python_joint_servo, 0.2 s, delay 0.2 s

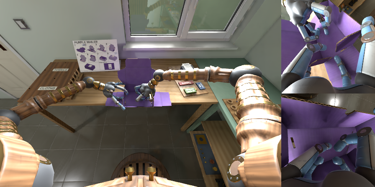R joints 37 83 -112 103 95 -48 11, 611 2 835, -7 45 -89, 66 69 30, 10, tips 0 5 174, 34 0 132, 0 34 132, -34 0 132. L joints 66 69 -106 103 117 -47 20, 627 128 880, 5 -82 -57, -100 -6 -1, 195, tips 0 132 168, 20 0 179, -2 -123 172, -46 1 179. Torso joints 325. Base. Head 0 52. Camera 110 1 1562, 61 0 -79, 0 -100 0
right.servo_j([0.642, 1.451, -1.951, 1.801, 1.660, -0.833, 0.190])
right.gripper.move(0.010)
right.move_thumb(0.000, 0.005, 0.174)
right.move_index(0.034, 0.000, 0.132)
right.move_middle(0.000, 0.034, 0.132)
right.move_ring(-0.034, 0.000, 0.132)
left.servo_j([1.150, 1.208, -1.854, 1.801, 2.035, -0.820, 0.357])
left.gripper.move(0.195)
left.move_thumb(0.000, 0.132, 0.168)
left.move_index(0.020, 0.000, 0.179)
left.move_middle(-0.002, -0.123, 0.172)
left.move_ring(-0.046, 0.001, 0.179)
torso.move(0.325)
base.move(0.000, 0.000, 0.000)
head.move(-0.001, 0.907)

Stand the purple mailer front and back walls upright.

right.servo_j([0.632, 1.441, -1.961, 1.791, 1.665, -0.840, 0.186])
right.gripper.move(0.039)
right.move_thumb(0.000, -0.024, 0.188)
right.move_middle(0.000, 0.035, 0.133)
left.servo_j([1.153, 1.203, -1.852, 1.802, 2.025, -0.815, 0.334])
left.move_thumb(0.000, 0.115, 0.176)
left.move_middle(0.002, -0.105, 0.180)
left.move_ring(-0.062, 0.003, 0.180)
torso.move(0.324)
head.move(-0.003, 0.907)
